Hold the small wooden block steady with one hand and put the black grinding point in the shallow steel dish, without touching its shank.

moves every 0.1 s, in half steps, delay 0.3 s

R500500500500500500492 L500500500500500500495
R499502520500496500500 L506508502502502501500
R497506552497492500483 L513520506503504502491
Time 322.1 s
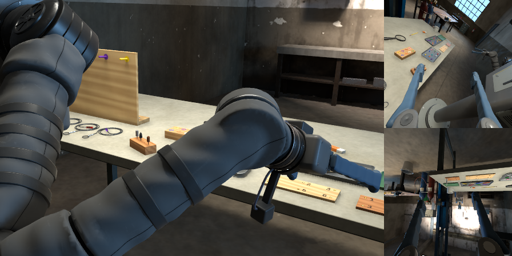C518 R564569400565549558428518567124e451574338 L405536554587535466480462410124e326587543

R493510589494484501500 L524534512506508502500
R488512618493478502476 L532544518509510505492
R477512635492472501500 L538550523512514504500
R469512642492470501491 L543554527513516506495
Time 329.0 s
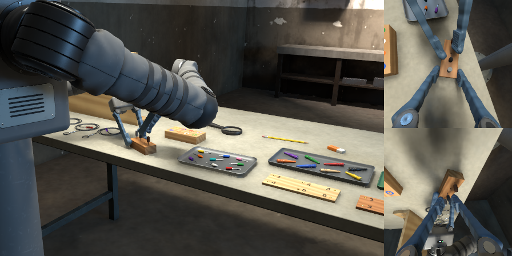C518 R462605565447582521464500407020e506558468 L455617571536582455422500438044e356574567

R495514503
hold
hold
hold
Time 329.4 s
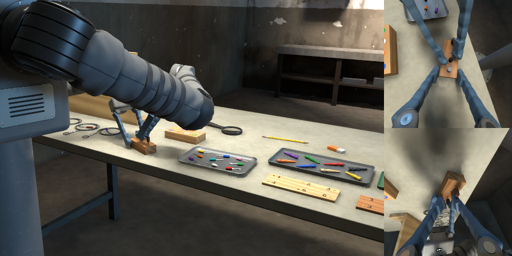C518 R460609565447582520464500407020e504560469 L455617571536582455422500438044e356574567

R500500500500500500487
hold
hold
hold
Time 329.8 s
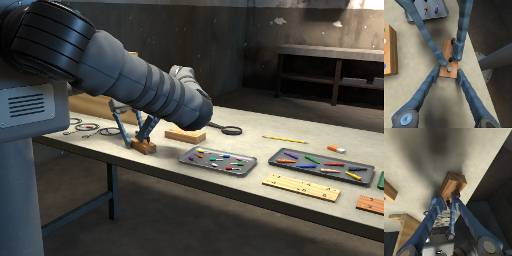C518 R459611566447582520464500407020e504560470 L455617571536582455422500438044e356574567

hold
hold
R500500500500500500497
hold
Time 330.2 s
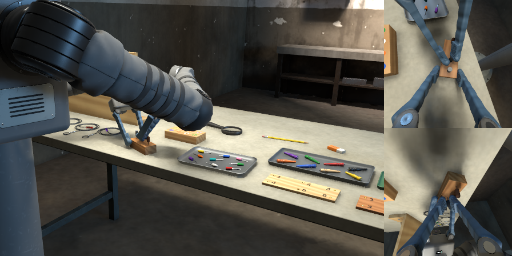C518 R459611566447582520464500407009e504560470 L455617571536582455422500438044e356574567

hold
R500496500 L500502500
R500492500 Le504506495
R500482500
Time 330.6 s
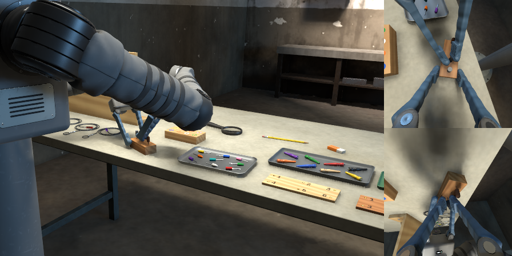C518 R459611566447582520464500407008e504560470 L455617571536582455422500438044e356574567

R500476500e503498500
R500466500
R500462500
R500468500
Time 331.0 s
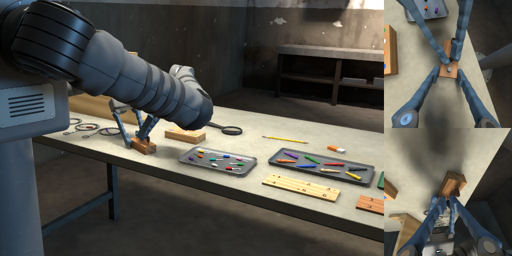C518 R459610566447582520464500407008e504559470 L455617571536582455422500438044e356574566

hold
hold
hold
hold
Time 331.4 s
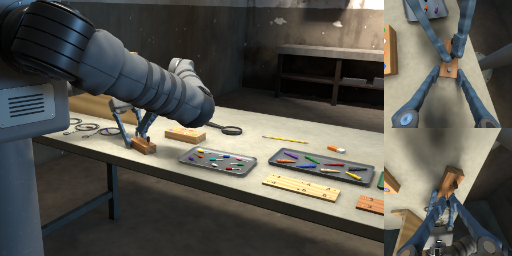C518 R459604566447582520464500407008e505558470 L455617571536582455422500438044e356574566

R513480493502492491500
R530464485505484481500
R561452472509470463500
R586458456512460450500
R609468446513450439500
